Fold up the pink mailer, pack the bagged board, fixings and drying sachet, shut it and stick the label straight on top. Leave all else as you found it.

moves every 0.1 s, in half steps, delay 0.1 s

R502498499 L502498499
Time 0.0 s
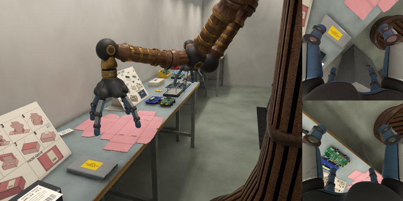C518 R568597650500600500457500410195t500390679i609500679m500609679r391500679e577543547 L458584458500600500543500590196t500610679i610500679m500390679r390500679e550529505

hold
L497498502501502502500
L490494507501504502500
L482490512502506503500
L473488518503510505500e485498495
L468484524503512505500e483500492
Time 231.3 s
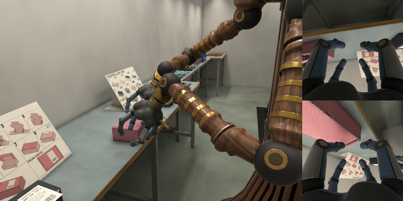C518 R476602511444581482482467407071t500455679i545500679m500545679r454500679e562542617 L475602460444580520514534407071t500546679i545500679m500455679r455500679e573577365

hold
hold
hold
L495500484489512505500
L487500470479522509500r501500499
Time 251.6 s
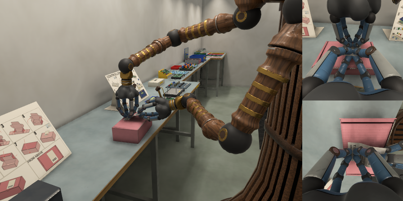C518 R462614548497600501545502411012t500484679i515500679m500516679r484500679e539510612 L482609541409531528500433574004t500514677i515501677m502490678r492501678e568589420

R503514498
R503512498
Rt500499500m499501501r500501501
hold
Rr499501501
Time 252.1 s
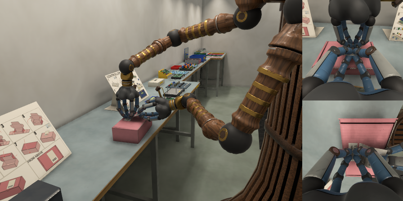C518 R462614548497600501545502411011t500485678i515500678m500515678r485500678e539511612 L482609541409531528500433574005t500514677i515501677m502490678r492501678e568589420

Rt500499501i502500501m499502501 Lt500498499i499498499m498507496r509501495
Lt500499500i500499500m500503499r503500499
Lt500501500i501500500m500499500r499500500
Rm499502502r497501502 Li502500500m500499500r499500500
Rt500498502i503500502 Lt500502499i502500500m500498499r498500499
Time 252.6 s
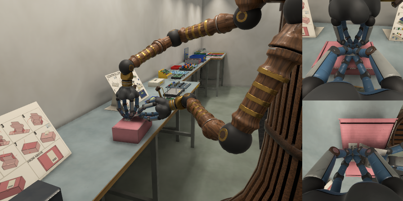C518 R462614548497600501545503411011t500485678i515500678m500515678r485500678e539511612 L482609541409531528500433574007t500515678i515501677m502488679r491500678e568589420

Rm499503502 Li502500500
R503512498 Li501500500
Rt500497501 Li499500500r498501501
Rr496500501 Li497500500
Ri503499501
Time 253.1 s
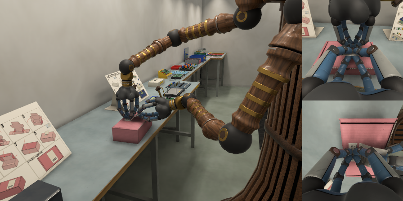C518 R462614548497600501545503411011t500485679i515500679m500515679r485500679e539510612 L482609541409531528500433574010t500516677i516501677m502487678r490500677e568589420

Rm498504502r496500502 Lr498501501
Ri504499502 Lt500499501
Rt500497502 L503498498
Rm498505502 L508498497t500499500
L513498494i498500500m500501500r498502501
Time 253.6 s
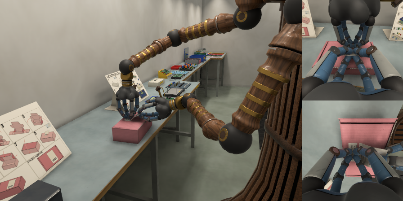C518 R462614548497600501545503411011t500485679i515500679m500515679r484500679e539511612 L483609541409531528500433574010t500516678i515501677m502486678r489500678e568589420

Rt500496502 L516498495
Rr496500502 L517496493i499500500
L520496494r501502499
Ri504499502 L522494493t500501500i502500499m502502498
Rr496499502 L527494490i502500500r502502498
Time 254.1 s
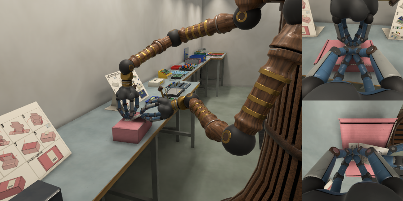C518 R462614548497600501545502411012t500485679i516500679m499516679r484501679e539510612 L486609540409531528500433574011t500515677i513501677m501485680r485501679e571590418

Rt500496502i504500502m499504502 L528494488r502502498
L522496493m502503498r503501498
Rm500504502 L509498496m502503498r503501498
hold
Lm501503498
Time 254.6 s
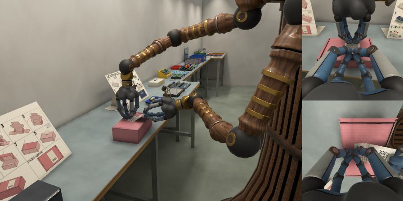C518 R462614547497600501545502411013t500483679i516500679m499516679r484500679e539511612 L490608539409531528500433574011t500516677i515501677m503485679r487502677e574591417

Rt500497501 Lt500499500i499500500m501504498r503500499
R502506499 L497498499m500503499r502499500
R502498499m501503502 L493500500r501499501
R500492500t500498501 L494500499m499502500r500499501
R500484500t500501500m501502502r499500501 Lt500499500
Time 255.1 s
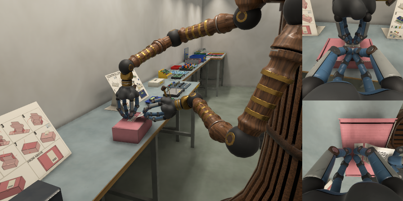C518 R462614548497600501545502411018t500481680i518500680m500518680r481500680e539510612 L489609539409531528500433574009t500516678i515502677m503488678r489501678e573591417

R499474498t500503499i499500500m501500501r502500499 Li499499499m499501500
R497468499i497500499m500498499 Li498499499
R494466502m500497498r503500498
R494468502i498500499e494480499
R497480499
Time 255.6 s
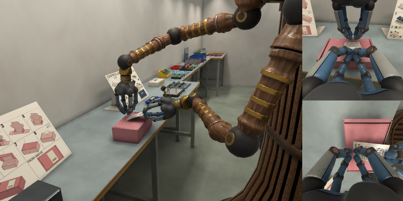C518 R461606548497600501545502411013t500484679i517500680m500517679r484500679e539506613 L489608539409531528500433574008t500515678i514501677m502488678r488501678e573591417

Lm501500500r501500499
R501498497
L502498499
Li499499500
Lm500499500r501499499
Lt500500501i504499502m498499501r501499501
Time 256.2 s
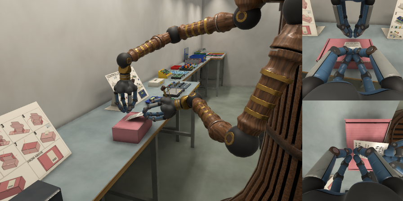C518 R460605548497600501545502411013t500484679i516500679m500516679r484500679e539505613 L489608539409531528500433574008t500515678i514501677m502488678r489501678e573591417

Lt500497501r503499501
hold
Lt500496500m499500500r505500500
Lt500495500r501500499
Lt500497500
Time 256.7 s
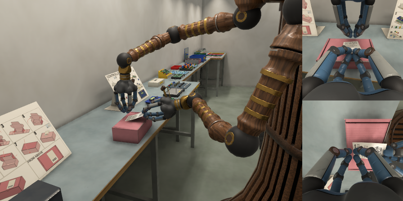C518 R460605548497600501545502411013t500484679i516500679m500516679r484500679e539505613 L489608539409531528500433574007t500513679i517500679m501486679r490500680e573591417

Lt500498498i495500497m499507496r507500496
Lt500496496i490500495m499512494r511500494
Lt500498498i494500497m499508496r508500496
Lr506499497
Lt500498501i504500502m498499500r502499500
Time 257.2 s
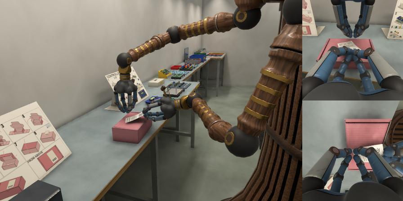C518 R460605548497600501545502411013t500484679i516500679m500516679r484500679e539505613 L489608539409531528500433574002t500510678i514500677m502488678r492500678e573591417

Lt500497501r503500500
Lt500496500
Lt500498499i499500500m499503499r506501497
Lt500496497i493500497m499508496r509500494
hold
